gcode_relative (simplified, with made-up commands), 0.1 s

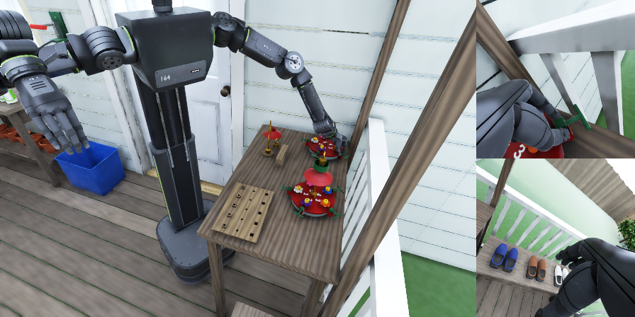R 401 -380 505, 0 0 -100, 99 17 0, 81, tips 13 -10 103, 18 89 104, 3 90 105, -11 90 102, -24 88 86. L 477 603 53, 31 4 -95, -6 -100 -6, 4, tips 13 -28 104, 13 -49 106, 6 -38 53, -8 -36 47, -18 -35 43. Base. Camera 930 -370 774, -62 47 -62, 61 79 0

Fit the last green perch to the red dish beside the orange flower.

T2 G91 G1 X0.0 Y0.0 Z0.0 A0.0 B0.0 C0.0 S0.0
